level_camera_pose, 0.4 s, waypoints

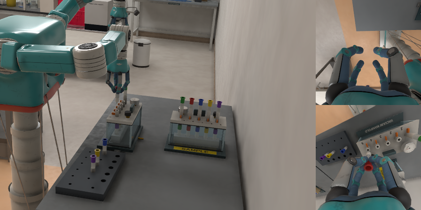R -116 502 1453, 0 100 -1, 96 0 29, 9, tips 0 -10 123, 10 0 122, 0 12 123, -12 0 123. L -167 386 1988, -1 100 0, 59 0 -81, 36, tips 0 25 123, 25 0 123, 0 -25 123, -25 0 123. Base. Camera 1555, 3 36 93, 100 -8 0
R471626613500600499596500529009t500500500i500500500m500500500r500500500 L458596747499600500559500419036t500500500i500500500m500500500r500500500 B500500500

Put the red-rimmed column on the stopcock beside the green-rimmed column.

R475624635501600500582500558000t500516490i482501489m500475483r524501485
